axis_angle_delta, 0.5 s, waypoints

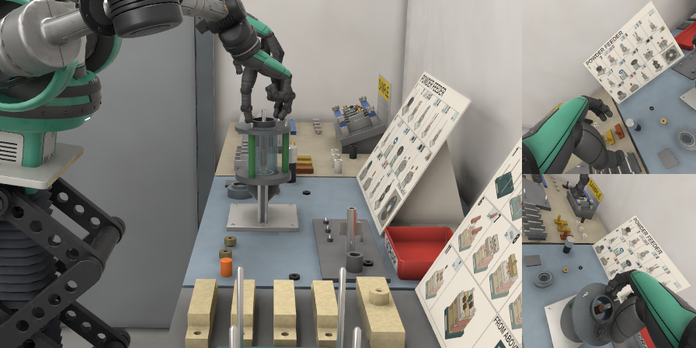R 459 20 218, -1 1 -100, 81 59 0, 58, tips 15 11 124, 24 83 125, 6 83 126, -10 40 66, -21 39 59. L 441 300 273, 1 2 -100, -100 1 -1, 62, tips 15 -8 124, 23 -85 126, 6 -85 125, -10 -40 66, -22 -39 59. Base. Camera 455 -1383 475, 0 97 -26, 100 0 1

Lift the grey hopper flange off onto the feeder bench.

right position: -0.1 0.0 -0.8; gripper: 4.9; thumb: 0.0 0.5 0.0; index: 0.0 -0.5 0.0; middle: 0.0 -0.5 0.0; ring: 0.0 0.0 -0.1; little: 0.1 0.0 0.0
left position: 0.0 0.0 0.0; gripper: 6.2; thumb: 0.0 0.0 0.0; index: 0.0 -0.1 0.0; middle: 0.0 0.0 0.0; ring: 0.0 0.0 0.0; little: 0.0 0.0 0.0
base: 0.0 0.0 0.0
